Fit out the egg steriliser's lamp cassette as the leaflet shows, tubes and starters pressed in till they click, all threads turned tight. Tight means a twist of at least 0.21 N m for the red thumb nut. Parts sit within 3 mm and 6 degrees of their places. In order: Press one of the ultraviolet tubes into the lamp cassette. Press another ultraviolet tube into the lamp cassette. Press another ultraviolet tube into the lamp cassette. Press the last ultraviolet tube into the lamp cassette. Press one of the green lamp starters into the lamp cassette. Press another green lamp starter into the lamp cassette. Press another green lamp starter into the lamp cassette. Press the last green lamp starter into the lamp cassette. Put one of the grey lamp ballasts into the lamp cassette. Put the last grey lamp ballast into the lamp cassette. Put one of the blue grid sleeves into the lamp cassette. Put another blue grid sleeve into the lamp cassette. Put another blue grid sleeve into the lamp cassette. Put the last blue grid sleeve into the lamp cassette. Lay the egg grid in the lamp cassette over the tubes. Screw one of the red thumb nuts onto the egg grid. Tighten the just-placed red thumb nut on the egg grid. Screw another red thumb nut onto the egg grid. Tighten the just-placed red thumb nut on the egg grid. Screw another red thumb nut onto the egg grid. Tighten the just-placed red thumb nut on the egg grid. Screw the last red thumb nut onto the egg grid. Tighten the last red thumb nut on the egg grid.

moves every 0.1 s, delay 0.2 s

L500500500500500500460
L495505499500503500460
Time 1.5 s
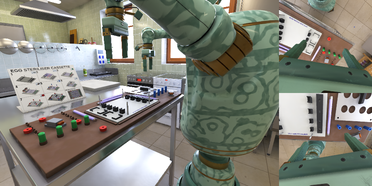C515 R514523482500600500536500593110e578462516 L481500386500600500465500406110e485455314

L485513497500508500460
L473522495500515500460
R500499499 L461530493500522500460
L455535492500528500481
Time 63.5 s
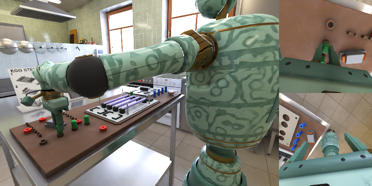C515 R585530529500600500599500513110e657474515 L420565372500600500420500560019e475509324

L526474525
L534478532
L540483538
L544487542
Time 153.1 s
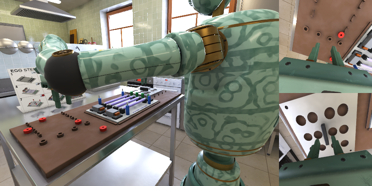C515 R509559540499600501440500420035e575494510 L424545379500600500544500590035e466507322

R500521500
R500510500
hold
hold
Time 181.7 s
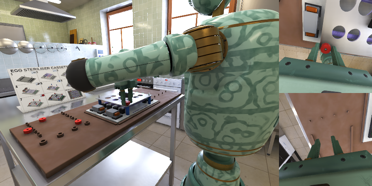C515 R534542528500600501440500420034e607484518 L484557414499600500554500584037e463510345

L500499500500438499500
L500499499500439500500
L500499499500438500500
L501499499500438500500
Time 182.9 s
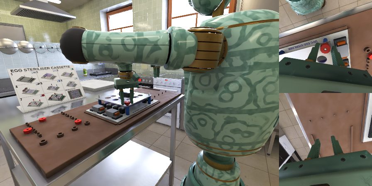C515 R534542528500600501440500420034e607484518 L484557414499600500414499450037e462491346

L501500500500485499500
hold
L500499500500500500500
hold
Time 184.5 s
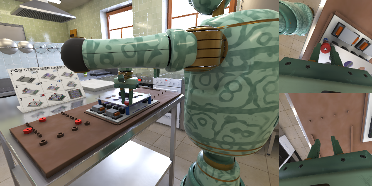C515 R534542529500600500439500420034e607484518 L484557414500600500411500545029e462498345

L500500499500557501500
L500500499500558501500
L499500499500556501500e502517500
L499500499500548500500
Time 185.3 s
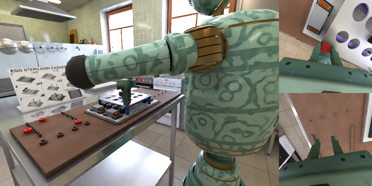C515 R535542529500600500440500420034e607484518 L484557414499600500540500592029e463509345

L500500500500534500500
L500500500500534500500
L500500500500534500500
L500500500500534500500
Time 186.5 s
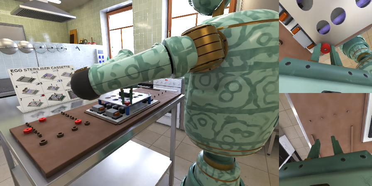C515 R535542529500600500439500420034e607484518 L484557414499600500599501511027e464517346

L500500499500503500500
L500500499500507499500
L500500499500509500500
L500500499500507500500
L500500499500504500500
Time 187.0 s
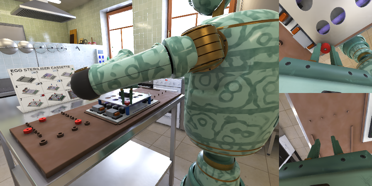C515 R534542529500600500440500420034e607484518 L484557414499600500600501507027e464517346

hold
hold
L500500499500506500500
L500500499500511500500
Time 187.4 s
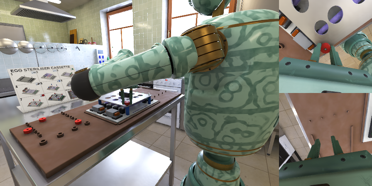C515 R534542529500600500440500420034e607484518 L484557414500600500600500500027e465518346

L500500500500512500500
L500500500500510500500
L500500499500506500500
hold
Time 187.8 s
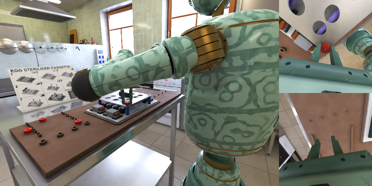C515 R534542529500600500440500420034e607484518 L484557414500600500599500489027e465519346

hold
hold
L500500500500505500500
L500500500500509500500
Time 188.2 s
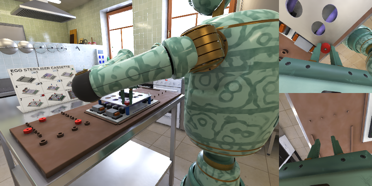C515 R535542529500600500440500420034e607484518 L484557414500600500599500485027e465519346

L500500500500510500500
L500500499500508500500e502506501
L500500499500505500500
hold
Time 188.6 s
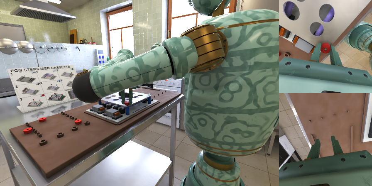C515 R534542528500600500440500420034e607484518 L484557414500600500597500476027e465520347

hold
L500499500500502500517
hold
L501497500
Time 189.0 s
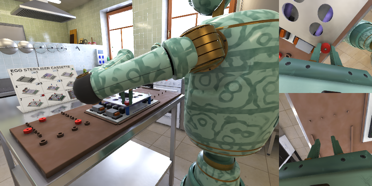C515 R534542529500600500440500420034e607484518 L484557414500600500596500473030e465521347

L501494499
L500486499500499500500
L497478499500497500500
L488476497500492500500
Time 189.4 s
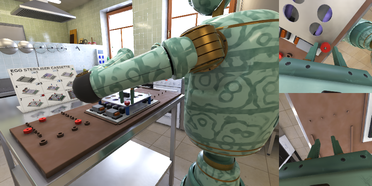C515 R534542528500600500440500420034e607484518 L484554414500600500596500472044e465518347

L476481493500485500500
L460490489500475500500
L448499486500468500500
L442506484500463500500
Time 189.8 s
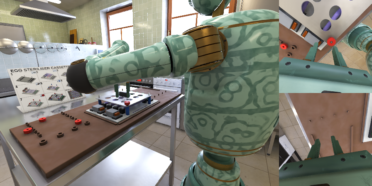C515 R535542529500600500440500420034e607484518 L474546411500600500600500493044e463511342

L442511484500460500500
L442514484500459501500
L443516485500460501500
L444519485500462501500
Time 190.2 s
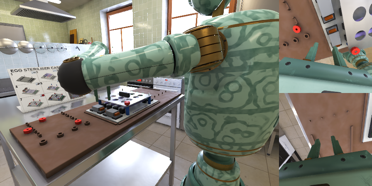C515 R534542528500600500440500420034e607484518 L453549404501600500591499540044e463510336

L449520487500467501500
L461518490500476501500
L474514493500485501500
L487508496500492501500
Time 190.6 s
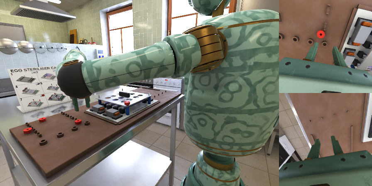C515 R534542528500600501440500420034e607484518 L432557398501600500560499580044e464512334

hold
hold
hold
L500507501500505501504
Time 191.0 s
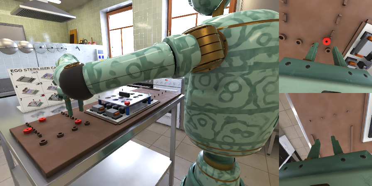C515 R534542528500600501440500420034e607484518 L427560396500600500551500586044e464514335

L500515503500510501500
L501524503500509500500
L501527502500505500500
L501524500
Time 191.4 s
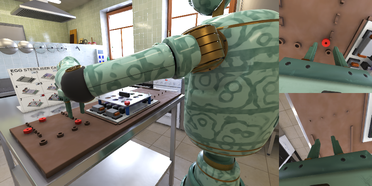C515 R534542528500600501440500420034e607484518 L426564397499600500559500581048e464515335

L500516500
L500508500
hold
hold
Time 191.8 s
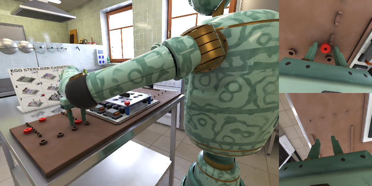C515 R534542528500600501440500420034e607484518 L426573397500600500560500580048e466520336

hold
L500500499500500500460
L500500499500500500460
L500499499500500500461
L500499500
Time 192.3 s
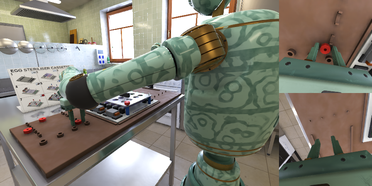C515 R534542528500600500440500420034e607484518 L426573397500600500561500580029e466521337

L501497500
L502487501500498500500
L503476501500494500500
L510470505500483500500
L519469511500472500500
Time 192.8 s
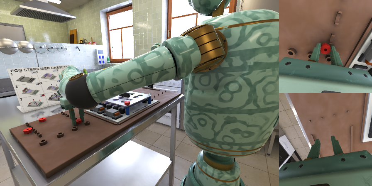C515 R534542528500600500440500420034e607484518 L427570397500600500559500581029e465518336

L529473517500462500500
L537478521500455500500
L540484522500451499500
L540488523500450499500
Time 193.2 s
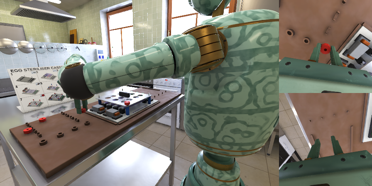C515 R534542528500600500440500420034e607484518 L434560402499600500527500596029e464513336

L539490523500449499500
L539492523500449499500
L538493521501449499500
L537494521501449500500
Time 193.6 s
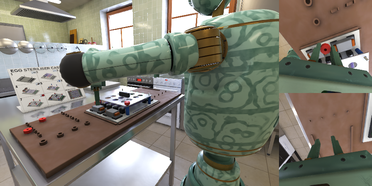C515 R534542528500600501440500420034e607484518 L449554412499600500458500591029e462506342

L536495520500449500500
L536496521500449499500
L537496521500449499500
L537496521500449500500
